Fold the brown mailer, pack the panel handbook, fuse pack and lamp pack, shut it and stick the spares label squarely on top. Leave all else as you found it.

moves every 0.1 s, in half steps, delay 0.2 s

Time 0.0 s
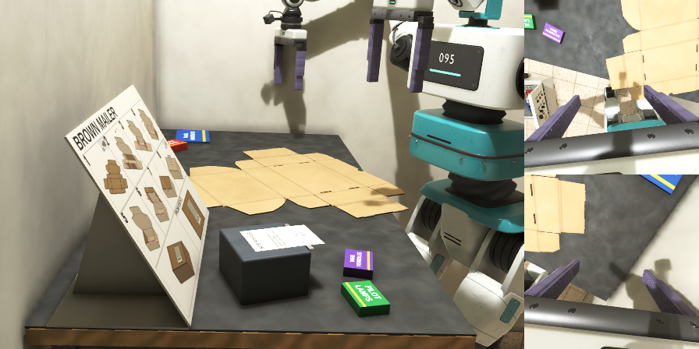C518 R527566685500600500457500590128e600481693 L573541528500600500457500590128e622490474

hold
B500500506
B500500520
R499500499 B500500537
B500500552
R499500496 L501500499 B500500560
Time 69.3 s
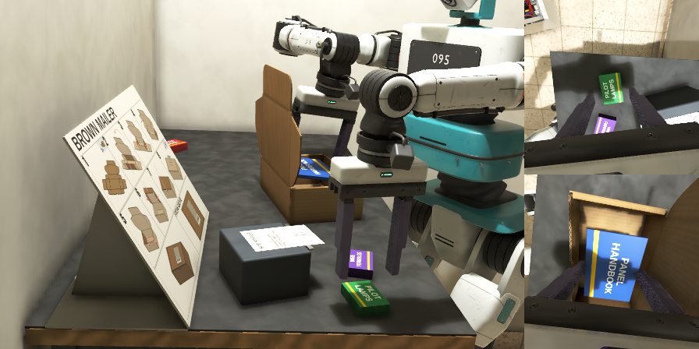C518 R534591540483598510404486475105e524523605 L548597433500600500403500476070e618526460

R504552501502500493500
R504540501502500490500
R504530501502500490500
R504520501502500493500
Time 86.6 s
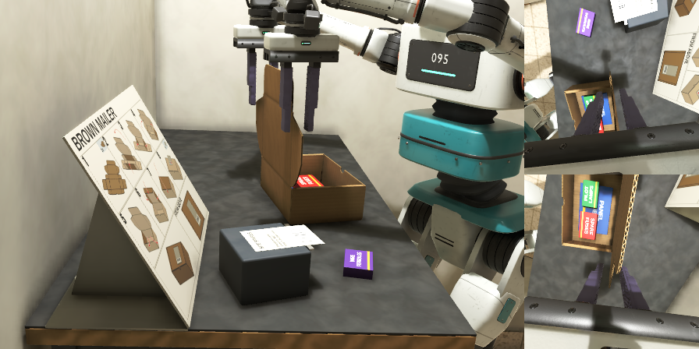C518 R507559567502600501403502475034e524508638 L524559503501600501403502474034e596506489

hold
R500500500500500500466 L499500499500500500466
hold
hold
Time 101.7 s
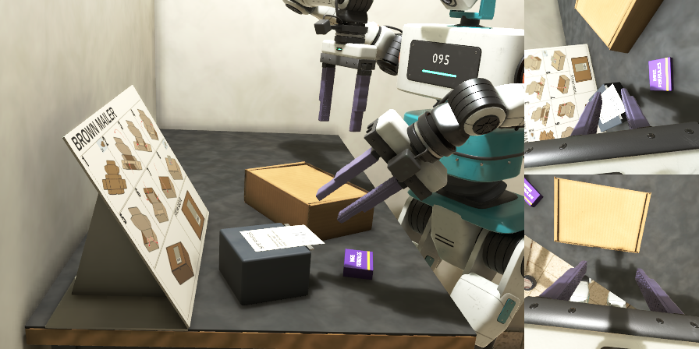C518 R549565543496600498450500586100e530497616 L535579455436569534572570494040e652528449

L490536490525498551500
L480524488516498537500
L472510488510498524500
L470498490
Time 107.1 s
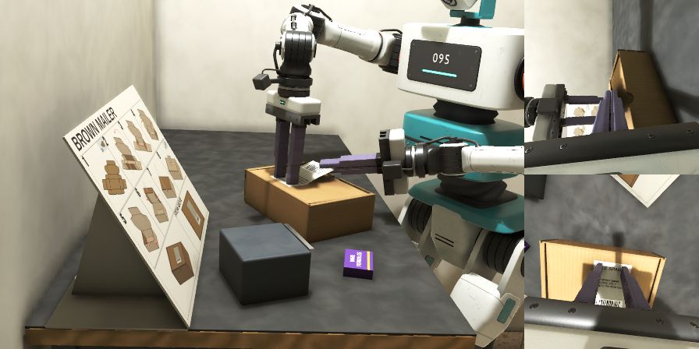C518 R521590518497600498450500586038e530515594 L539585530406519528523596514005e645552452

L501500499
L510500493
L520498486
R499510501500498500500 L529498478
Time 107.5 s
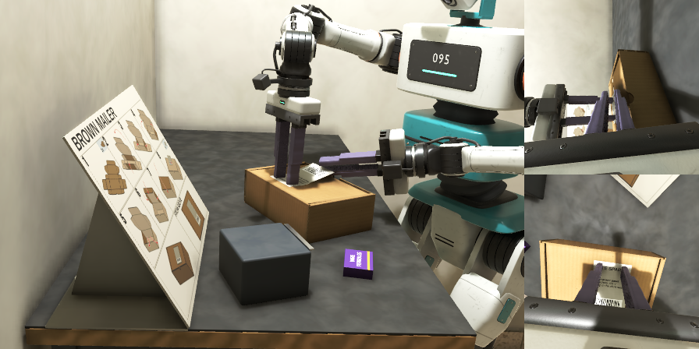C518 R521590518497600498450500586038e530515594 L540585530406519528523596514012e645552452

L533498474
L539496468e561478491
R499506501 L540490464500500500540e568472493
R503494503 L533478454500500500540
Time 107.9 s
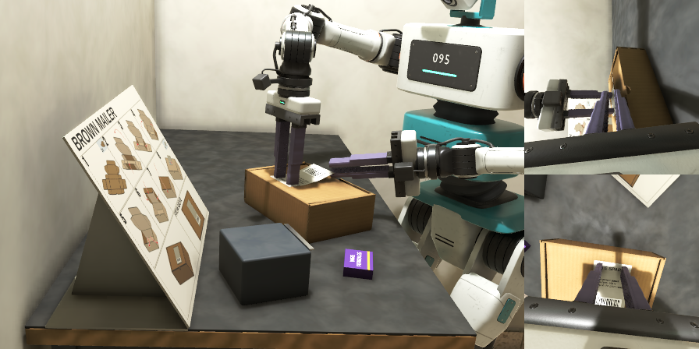C518 R521590518497600498449500586038e530515594 L545584526406519528523596514012e654550451

R510482507 L525466445500500500540
R532482519 L521458441500500500540
R552498531 L519458439500500500536
R539516523 L521458438
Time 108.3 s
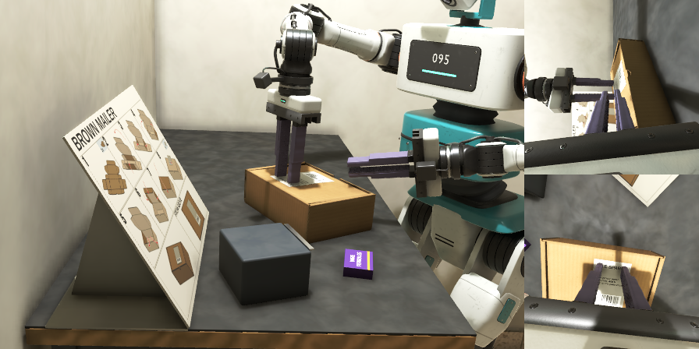C518 R522588519497600498449500586038e530514595 L553580516406519528523596514020e670544450

R517524509 L519462442
R504520501e500502500 L512478463
R500512500 L502492487
hold
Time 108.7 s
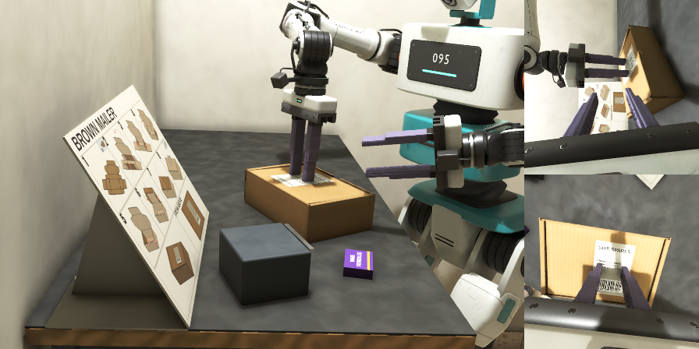C518 R529590523497600498449500586038e528513599 L558571503406519528524596514056e687537454

R500510500
R503496503
R511482506
R532482519
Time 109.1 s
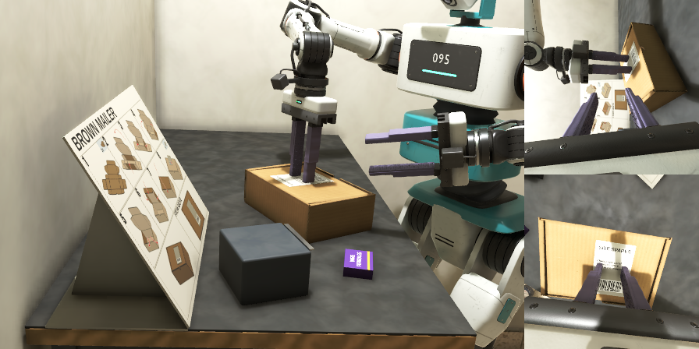C518 R529590523497600498449500586038e528513599 L558570501406519528523596514056e688537454

R552498531
R539516523
R517526509
R504520501
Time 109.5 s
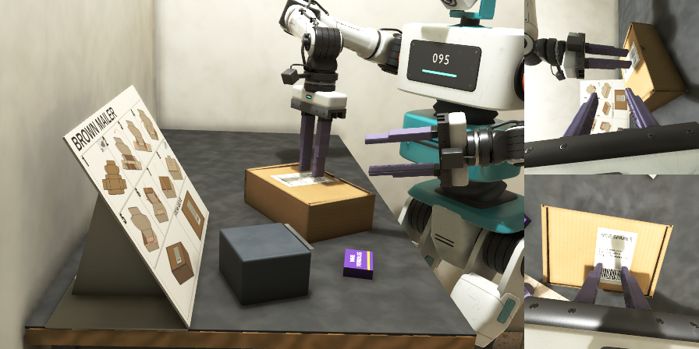C518 R534588526497600498449500586038e528510602 L558570501406519528523596514056e688537454

R500512500
hold
hold
hold
hold
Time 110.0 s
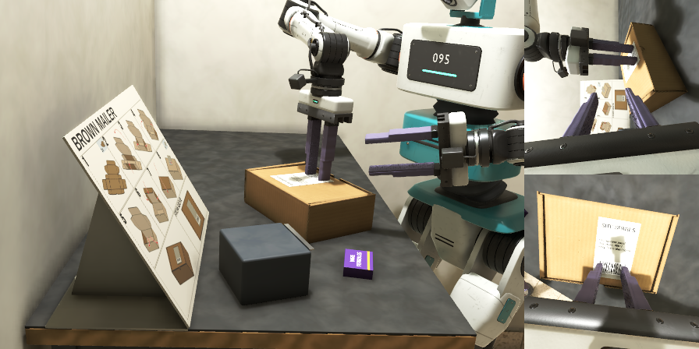C518 R538590529497600498449500586038e527511603 L558570501406519528523596514056e688537454

hold
L499502499
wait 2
L499500499
hold
R499506501500500500540
R493474507500500500540e503480509
R483438514500500500540e504466521
R466426531500500500540e498468541
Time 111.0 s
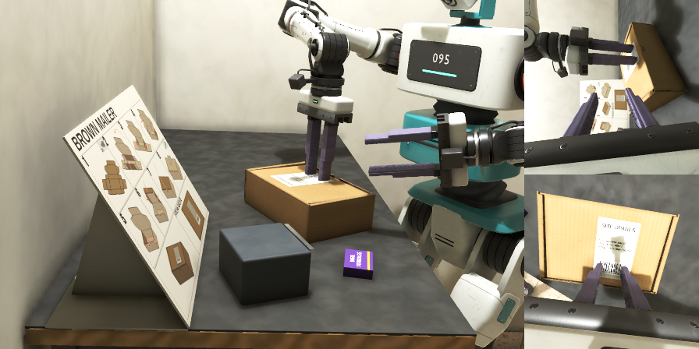C518 R538590529497600498449500586038e527511603 L558570501406519528523596514056e688537454

R451438547500500500529e492478555
R444446554e492482561
R444448557e495484558
R444450557e496488557 L500500500
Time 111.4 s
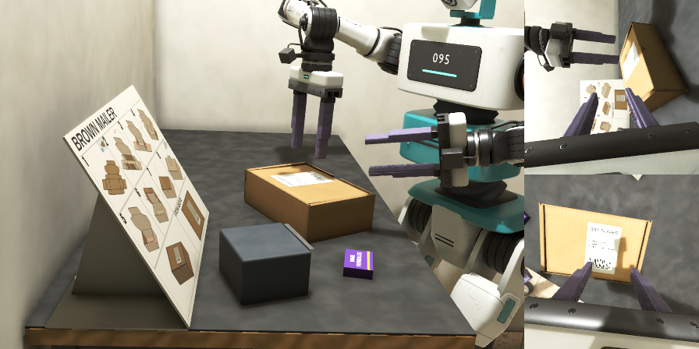C518 R531577535497600498449500586078e527505611 L558570501406519528523596514056e688537454

R445454553e498490549
R466472533
hold
R500500500
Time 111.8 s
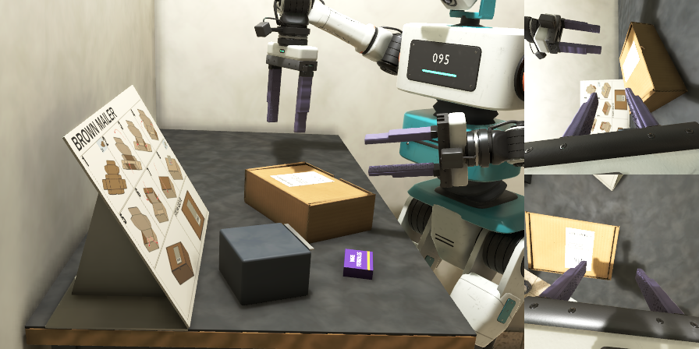C518 R519566547497600498449501586100e526502624 L558570501406519528523596514056e688537454

hold
L500496500500500500534
L496472499501500504500
L492448494503500509500
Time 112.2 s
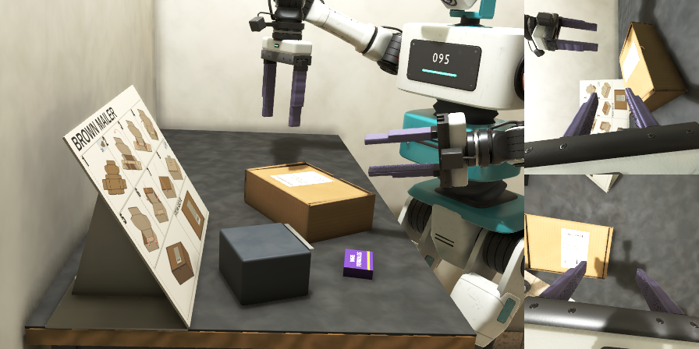C518 R517565549497600498449500586100e526502625 L558570501406519528523596514056e688537454

L489436494504500510500
L489434494504500510500
L490436496503500511500
L490440496501500510500
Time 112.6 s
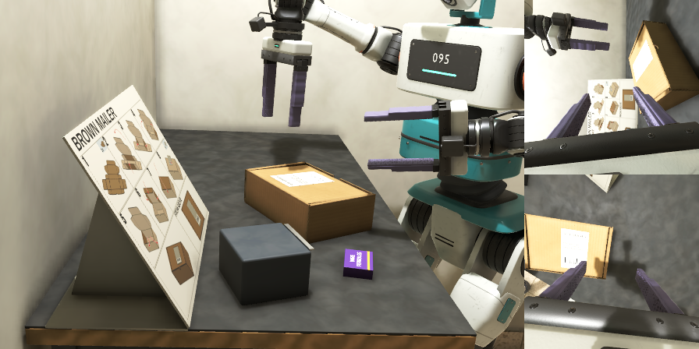C518 R517565549497600498449500586100e526502625 L556561500405514528519597516090e689535454

L493462498
L497486500
L500498500501500501500
L500500500
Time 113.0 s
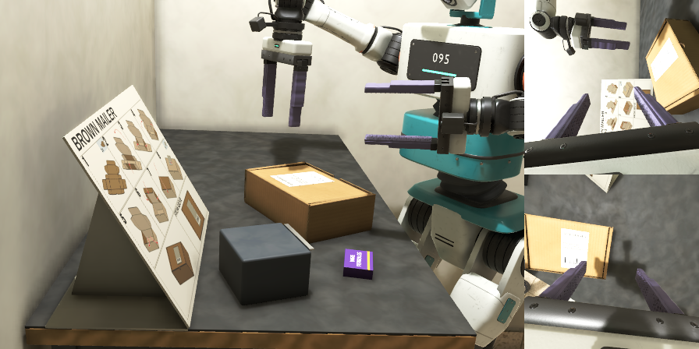C518 R517565549497600498449500586100e526502625 L554550499404508528513598517090e689534454

hold
hold
hold
hold
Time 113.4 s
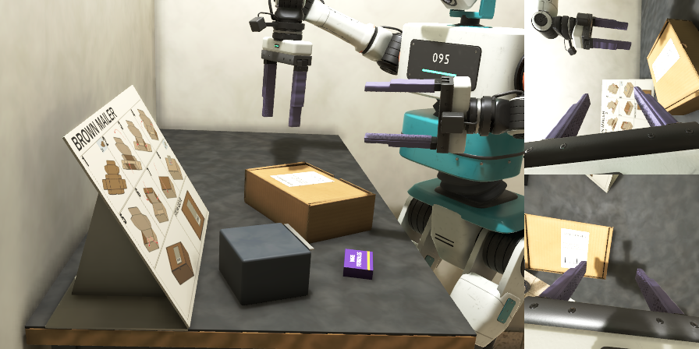C518 R517565549497600498449500586100e526502625 L554549499404507529512598518090e689534454

hold
hold
hold
hold
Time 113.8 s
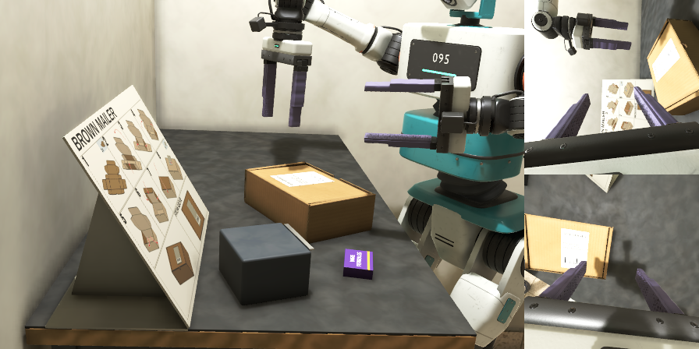C518 R517565549497600498449500586100e526502625 L554549499404507529512598518090e689534454

hold
hold
hold
hold
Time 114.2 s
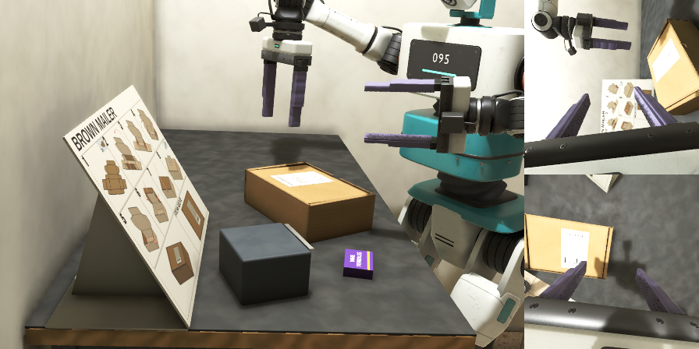C518 R517565549497600498449500586100e526502625 L554549499404507529512598518090e689534454

done
